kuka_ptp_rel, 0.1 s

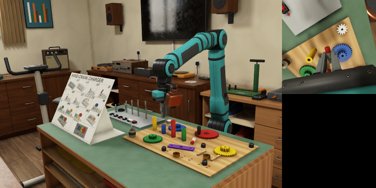R joints -13 4 102 0 74 -65, 672 141 76, -1 0 -100, -98 21 1, 13. Camera 1467 1043 446, -58 -79 -22, -80 60 -4

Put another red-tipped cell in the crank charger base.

PTP_REL {A1 2.68, A2 0.52, A3 -0.32, A4 0.03, A5 -0.16, A6 -4.27}
GRIP(0.0)
